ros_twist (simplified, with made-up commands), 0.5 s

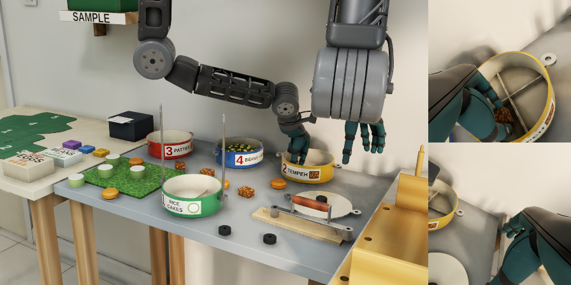R 301 -141 902, 0 0 -100, 100 0 0, 96, tips 15 -12 123, 21 106 124, 4 106 125, -13 107 122. L 362 68 794, -13 -3 -99, -97 -21 13, 16, tips 15 -24 124, 16 -67 125, 7 -44 69, -10 -41 61. Base. Camera -697 -626 1294, 68 66 -33, 70 -72 0

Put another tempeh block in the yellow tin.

right_twist: {linear: {x: 0.000, y: 0.000, z: 0.000}, angular: {x: 0.00, y: 0.00, z: 0.00}}
right_gripper: {position: 0.096}
right_thumb: {thumb_x: 0.000, thumb_y: 0.000, thumb_z: 0.000}
right_index: {index_x: 0.000, index_y: 0.000, index_z: 0.000}
right_middle: {middle_x: 0.000, middle_y: 0.000, middle_z: 0.000}
right_ring: {ring_x: 0.000, ring_y: 0.000, ring_z: 0.000}
left_twist: {linear: {x: -0.039, y: 0.073, z: 0.123}, angular: {x: -0.06, y: -0.06, z: -0.29}}
left_gripper: {position: 0.016}
left_thumb: {thumb_x: 0.000, thumb_y: 0.000, thumb_z: 0.000}
left_index: {index_x: 0.000, index_y: -0.002, index_z: 0.000}
left_middle: {middle_x: 0.000, middle_y: 0.002, middle_z: 0.005}
left_ring: {ring_x: 0.000, ring_y: 0.001, ring_z: 0.007}
cmd_vel: {linear: {x: 0.000, y: 0.000}, angular: {z: 0.000}}
